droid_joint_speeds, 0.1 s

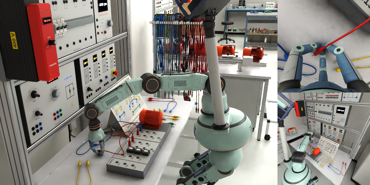R joints -36 69 38 0 71 -53, 497 419 17, -14 2 -99, 3 100 2, 3, tips 0 -17 144, 5 -2 146, -6 -1 146. Torso joints 219. Base. Camera -183 1585 881, 33 -87 -36, -94 -34 -3

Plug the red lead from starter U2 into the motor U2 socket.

[0.00, 0.00, 0.00, 0.00, 0.00, 0.00, 0.89, 0.000, 0.000, 0.000, 0.000, 0.000, 0.000, 0.000, 0.000, 0.000, 0.000, 0.000, 0.000, 0.00]
